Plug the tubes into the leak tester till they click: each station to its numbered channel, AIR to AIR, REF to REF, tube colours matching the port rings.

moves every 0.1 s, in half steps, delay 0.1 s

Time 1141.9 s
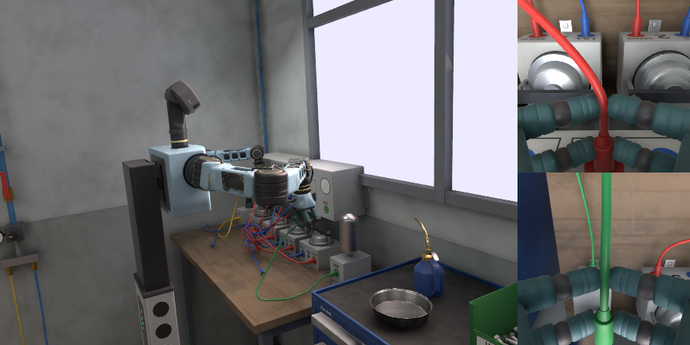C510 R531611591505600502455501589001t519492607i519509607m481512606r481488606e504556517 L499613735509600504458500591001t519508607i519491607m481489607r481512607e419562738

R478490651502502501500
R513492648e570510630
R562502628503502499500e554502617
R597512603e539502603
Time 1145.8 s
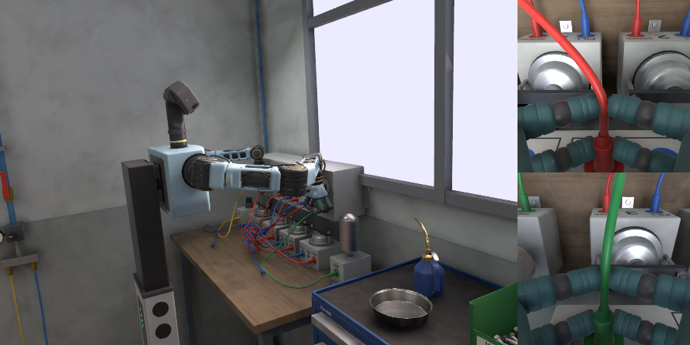C510 R550613629507600503455500589001t519492607i519509607m481512606r481488606e523561557 L499613735509600504458500591001t519508607i519491607m481488607r481512607e420562737

R526504510m500478477
hold
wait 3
R513504504t500514487i500478478m500479480r500520480 L513502506t500485487i500521478m500521479r500479479
R501504498t500505494i500489490m500488491r500511491 L505500504t500494494i500511490m500512490r500488490
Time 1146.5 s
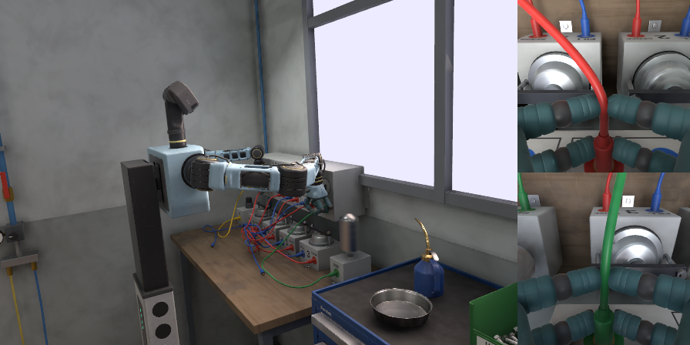C510 R550613630507600504455500589001t519492607i519509607m481512606r481488606e523561557 L499613735509600504458500591001t519508607i519491607m481488607r481512607e420562737

R499504497t500493501i500504500m500502501r500498501 L503500504t500506500i500495499m500498499r500502499
R498504499t500489502i500510502m500508503r500492503 Lt500511502i500489502m500492502r500508502
R498504499t500488503i500512503m500509503r500492503 L501500503t500512502i500488502m500492502r500508502
R495500497t500492502i500510502m500508502r500492503 L496498498t500508502i500489502m500492502r500507502
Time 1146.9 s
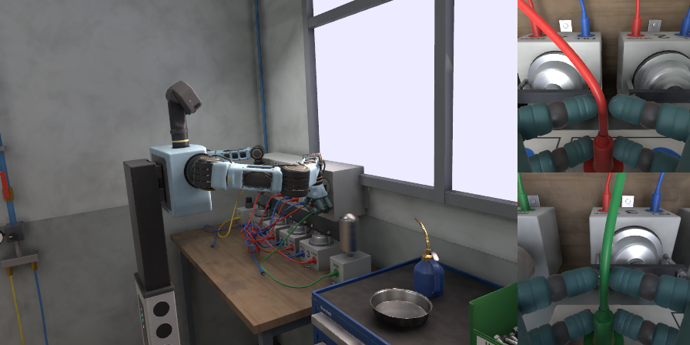C510 R551613630507600504455500590009t519487607i519512607m481514607r481486607e523561555 L499613736509600504458500591010t519513607i519487607m481485607r481514607e419562738

R486488493t500498501i500504501m500503501r500497501 L486488493t500502500i500496501m500497501r500503501
R476474486 L476474486i500500501
R467450473t500501500i500499500m500499500r500501500 L472452475t500499500i500502500m500501500r500499500
R460434454 L469436458500502500500
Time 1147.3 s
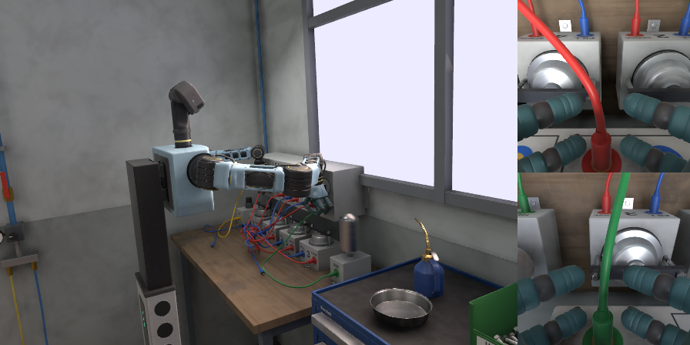C510 R550612629506600503455500590024t519480609i519521609m481521609r481479609e523560554 L499612736508600504458500591025t519520609i519479609m481479609r481520609e417561738

R451438418499500502500e483472425 L468436424499512502500
R442456381497500505500t500495500i500504500m500504500r500496500 L466448388499524502500
R436478351497500507500 L468468355499538502500
R433496336496502509500i500505500m500504500r500495500 L469486338498548504500
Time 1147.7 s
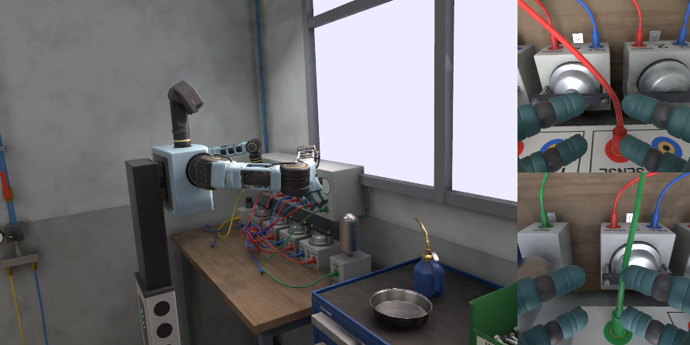C510 R543604619506600503455500590025t519479609i519520609m481521609r481480609e520557543 L494603727508600503462500592023t519520609i519480609m481480609r481520609e415559739

R434506333495502511500t500496502i500505502m500504502r500496502 L472498333498558504500
R436512338495502511500r500497502 L475504332497564505500
R443510357493502510500t500494505i500506505m500507505r500494505 L476508333497570505500
R449510380 L479512332497574505500e588514469
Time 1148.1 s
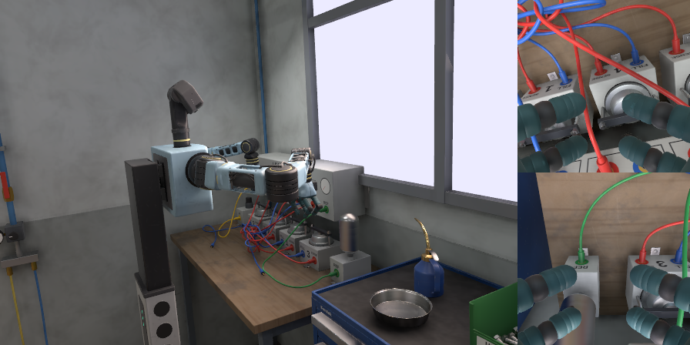C510 R533604594502600502456500590036t519474611i519526610m481526611r481474611e508555521 L490602702508600502489499599023t519520609i519480609m481480609r481519609e420560738

R464506418 L483520334500578504500e601514458
R478504454498500504500 L487528334500580504500
Ri500501501r500499501 L494536337500582504500
R496500494 L501544338498582504500
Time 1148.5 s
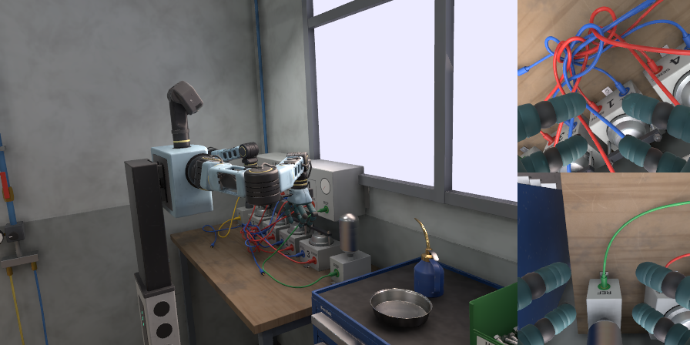C510 R527605579500600500457500590045t519469615i519530614m481531614r481470614e496553510 L487604676505600499529499596023t519520609i519480609m481480609r481519609e434562732

L504552340498582504500
L503558342500580504500
L504570349501578503500
L505586360502574501500
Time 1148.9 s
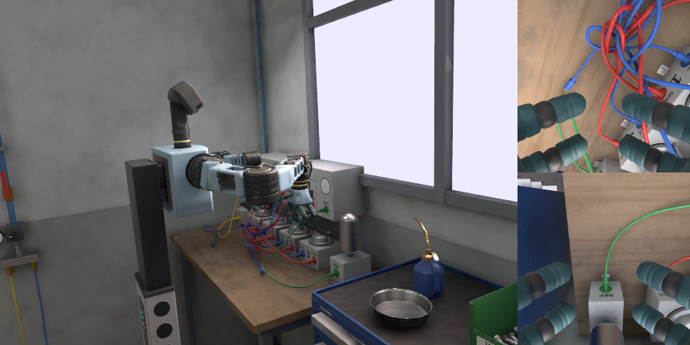C510 R527605578499600499457500590046t519469615i519531615m481531615r481469615e495553509 L488612651501600498566500575023t519520609i519480609m481480609r481519609e452567719

L506612387500570500500
L505632416500564500500
L504646451500556500500
L502646477500546500500
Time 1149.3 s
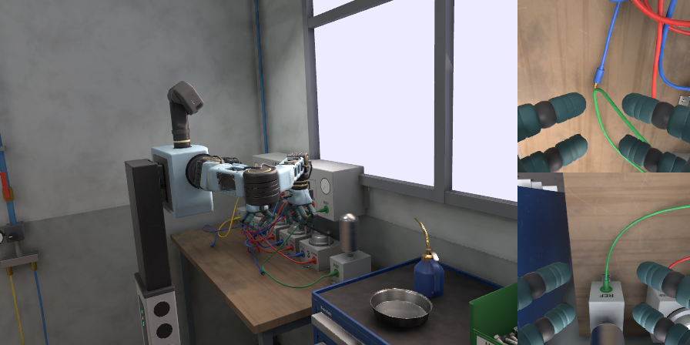C510 R527605578499600499457500590046t519469615i519531615m481531615r481469615e495553509 L490627632499600500590501544023t519520609i519480609m481480609r481519609e461573703

L501634494499534497500
L501614503499522497500
L498578504
Le498508495
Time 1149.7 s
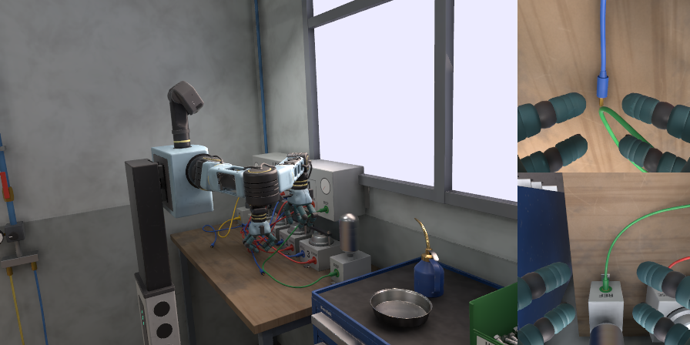C510 R527605578499600499457500590046t519469615i519531615m481531615r481469615e495553509 L490648629498600500597502525023t519520609i519480609m481480609r481519609e461581698

hold
R497498501
hold
hold
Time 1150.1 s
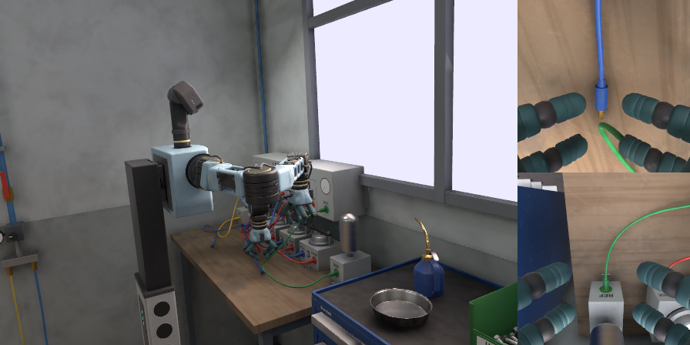C510 R527605578499600499457500590046t519469615i519531615m481531615r481469615e495553509 L490654629499600500597501522023t519520609i519480609m481480609r481519609e460582697

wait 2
R496498500
R491496500
R489494499
R489494499
hold
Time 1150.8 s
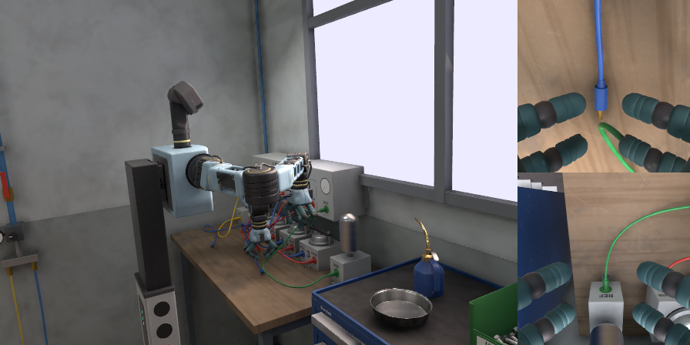C510 R526605578499600499457500590046t519469615i519531615m481531615r481469615e495553509 L490654629499600500597501523023t519520609i519480609m481480609r481519609e460581697

hold
R496498500
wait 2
L491518514503502499500
L488540525
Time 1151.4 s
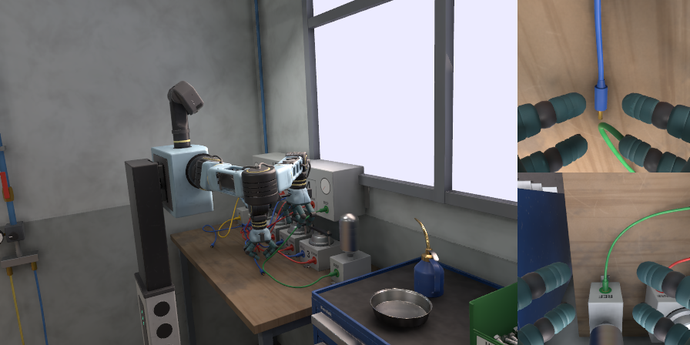C510 R526604578499600499457500590046t519469615i519531615m481531615r481469615e494553509 L491654629499600500597501523023t519520609i519480609m481480609r481519609e460581697

L488560525504502500500
L490568515503502499500
L494566504
L498558499
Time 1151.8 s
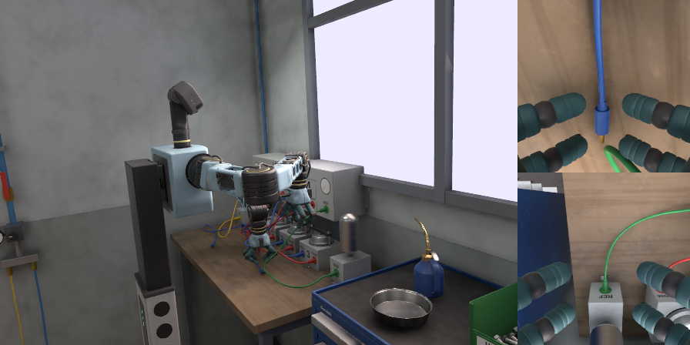C510 R526604578499600499457500590046t519469615i519531615m481531615r481469615e494553509 L489661632499600502598501522023t519520609i519480609m481480609r481519609e459584698

L498546499
L497534501
hold
L497510501
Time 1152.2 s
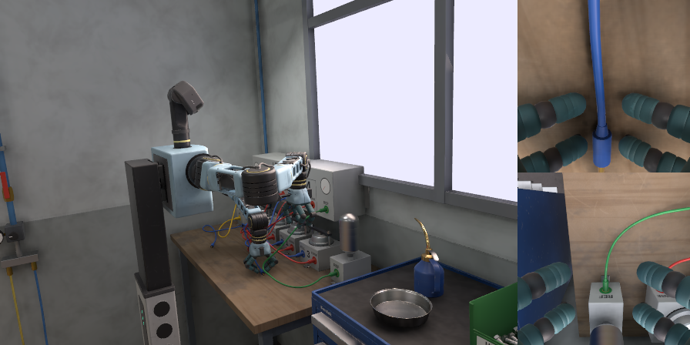C510 R526604577499600499457500590046t519469615i519531615m481531615r481469615e494553509 L489670632499600502598500521023t519520609i519480609m481480609r481519609e458588695

Lt500495500i500505500m500504501r500496501
hold
Lt500495500m500504501r500496501
Lt500496500i500504500m500504501r500496501
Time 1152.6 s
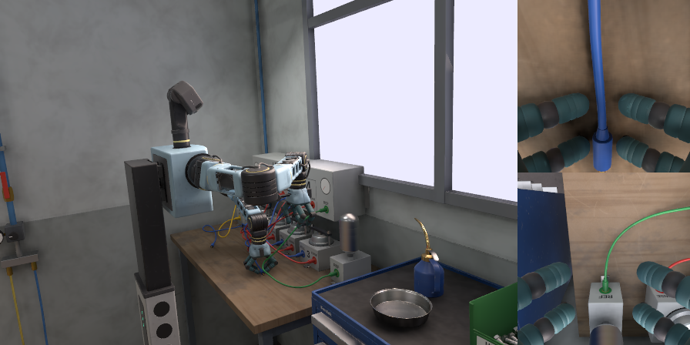C510 R525604578499600499457500590046t519469615i519531615m481531615r481469615e494553509 L489670632500600501598500521016t519516609i519484608m481483608r481517608e457588695

Lt500496501i500504501m500504501r500496501
Lt500496501i500504501m500499501r500499501
Lt500496501i500504501r500502501
Lt500495500i500504500
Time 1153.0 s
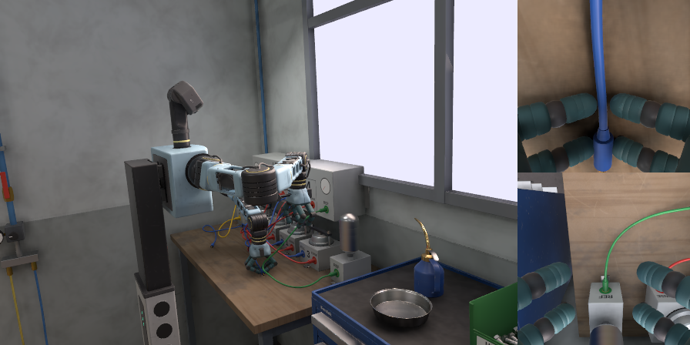C510 R526604578499600499457500590046t519469615i519531615m481531615r481469615e494553509 L489670632500600501598500521007t519511609i519488609m481486608r481514608e457588695

Li500504500
Li500502500
Lt500494495i500511493m500510494r500490494
Lt500487488i500520482m500520484r500480484
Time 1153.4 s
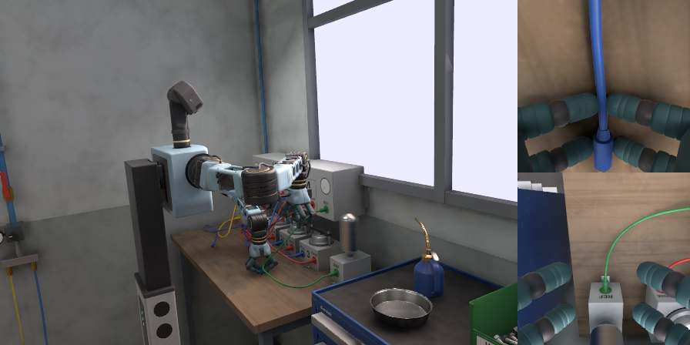C510 R526604578499600499457500590046t519469615i519531615m481531615r481469615e494553509 L489670632500600502598500521003t519508609i519489609m481485608r481515608e458588695

Lt500483482i500525472m500524474r500476474
Li500524473m500523476r500477476
hold
Lt500484484i500524474m500522477
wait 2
L472474502497500507500
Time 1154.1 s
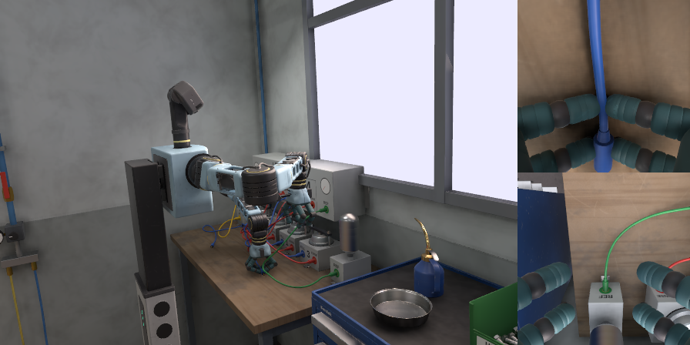C510 R526604578499600499457500590046t519469615i519531615m481531615r481469615e494553509 L489670632500600502598500521001t519508607i519490607m481488606r481512607e457588695

L445446502493500514500
L408428498487500527500
L379428497483500536500
L357440515482494542500
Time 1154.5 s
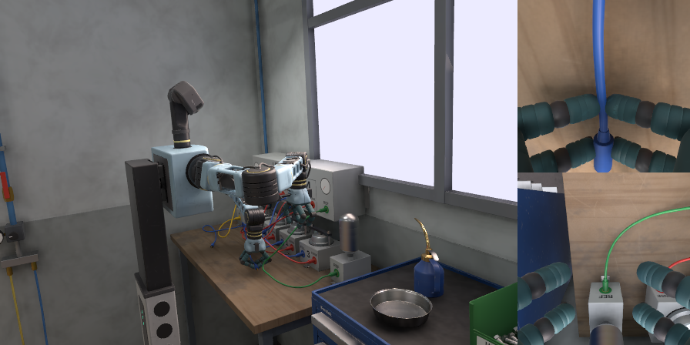C510 R526604578499600500457500590046t519469615i519531615m481531615r481469615e494553509 L481663632492600498597509521001t519508607i519490607m481488606r481512607e456587699

L353448542484488541500
L364458583491476531500
L383462617500466522500
L401466641508456515500
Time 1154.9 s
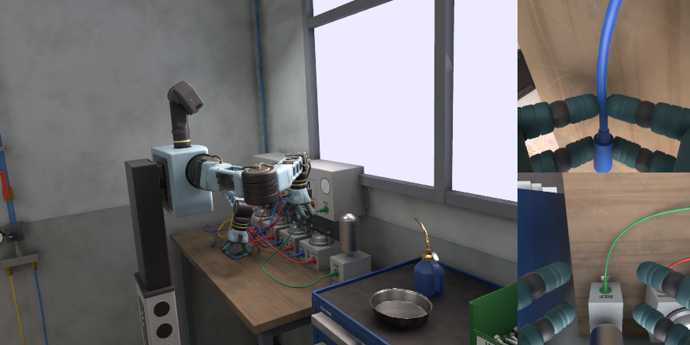C510 R526604578499600500457500590046t519469615i519531615m481531615r481469615e494553509 L459656638474596489592528527001t519508607i519490607m481488606r481512607e448586712

L412468653514448511500e365440614
L421466658517442511500e351428601
L430462659519436511500
L448450662520432510500
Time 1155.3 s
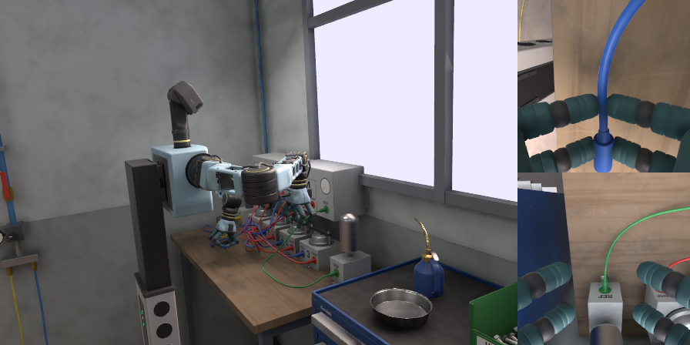C510 R526604578499600500457500590046t519469615i519531615m481531615r481469615e494553509 L446651662472595487579531553001t519508607i519490607m481488606r481512607e428578730

L469438660522428509500
L494420655525426499500
L515408647529424490500
L530400639531424482500
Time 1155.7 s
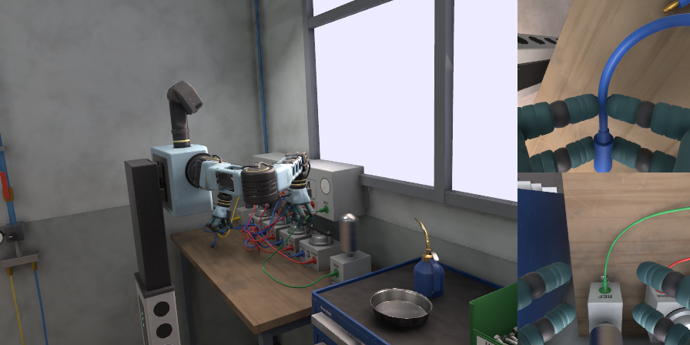C510 R526604578499600499457500590046t519469615i519531615m481531615r481469615e494552509 L442641686475596487553525581001t519508607i519490607m481488606r481512607e403565739

L539394635529422476500
L545392633526422473500
L549392633525424472500
L558396633518426477500
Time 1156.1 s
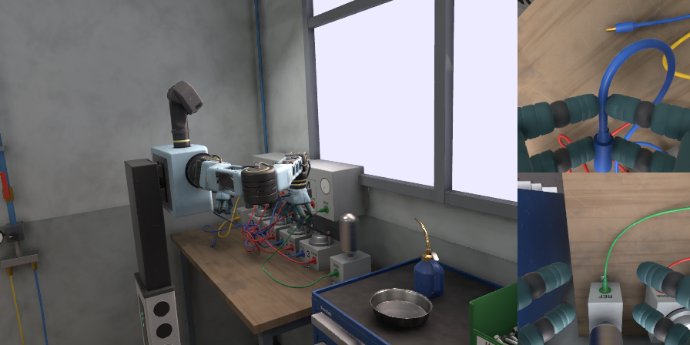C510 R526604578499600499457500590046t519469615i519531615m481531615r481469615e494552509 L449625707491599494517507598001t519508607i519490607m481488606r481512607e386556738

L570404630511430486500
L593422625506434492500
L613442615504440495500
L627466600504446497500e616504523
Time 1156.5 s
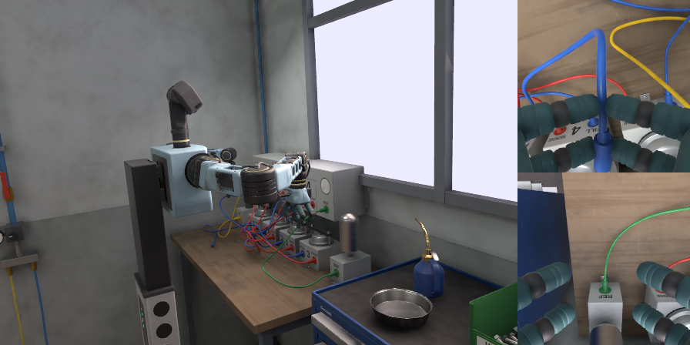C510 R525604578499600499457500590046t519469615i519531615m481531615r481469615e494552509 L461611728500600499480501598001t519508607i519490607m481488606r481512607e384553737

L631486583503456499500e625504516
L619506567503468499500e616504508
L599518552504480497500
L564518533
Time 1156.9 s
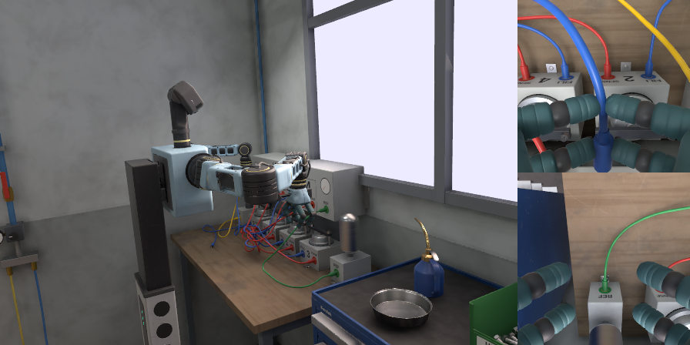C510 R526604578499600499457500590046t519469615i519531615m481531615r481469615e494553509 L481610741500600499458501591001t519508607i519491607m481488606r481512607e402554740

L534512517
hold
hold
hold
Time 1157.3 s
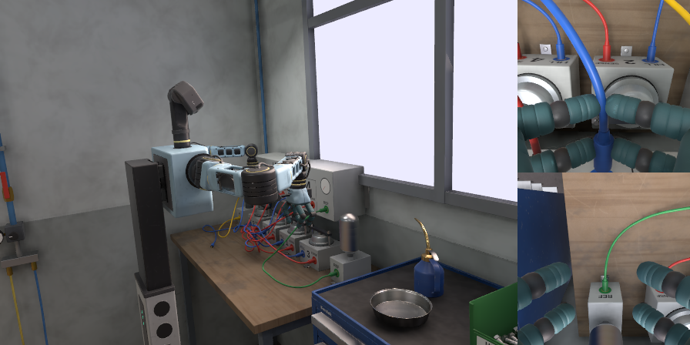C510 R526604578499600499457500590046t519469615i519531615m481531615r481469615e494553508 L487612744501600500455500589001t519508608i519490607m481488606r481512607e410555740

hold
hold
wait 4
L504502500
L510504503501500498500
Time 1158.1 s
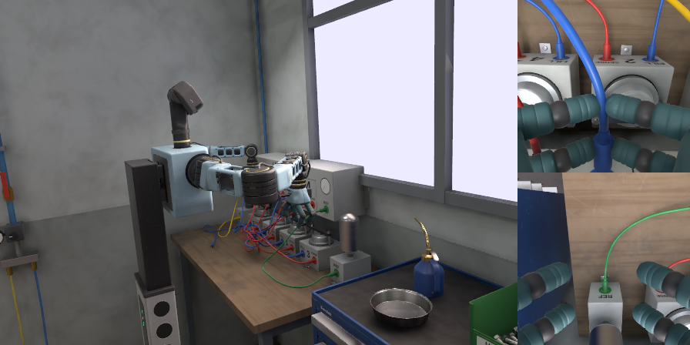C510 R526604578499600499457500590046t519469615i519531615m481531615r481469615e494553508 L487612744501600500455500590001t519508608i519490607m481488606r481512607e410555740

L513504504
L514502507
L514500507
L514500507
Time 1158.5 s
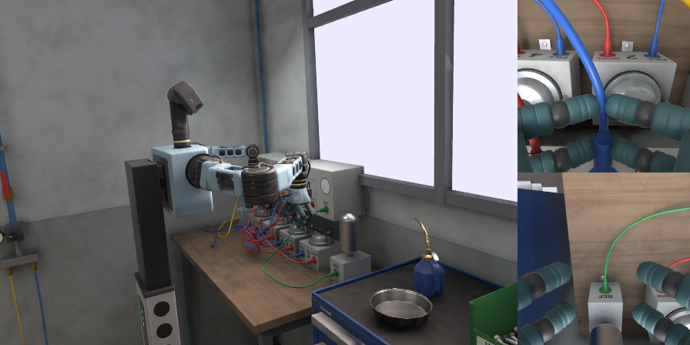C510 R526604578499600499457500590046t519469615i519531615m481531615r481469615e494553509 L489612745502600501455500589001t519508608i519490607m481488606r481512607e411555740

L514500507
L514500507501500498500
L516500508502500496500
L520500510503500495500
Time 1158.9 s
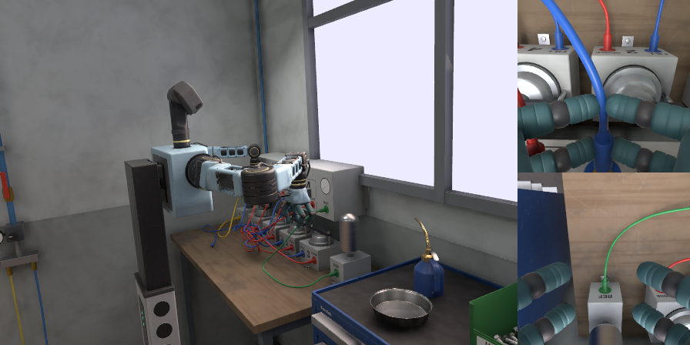C510 R525604578499600499457500590046t519469615i519531615m481531615r481469615e494553509 L491613746502600501455500589001t519508608i519490607m481488606r481512607e414555739

L522500510503500495500
L522500510
L522498510
L525500512
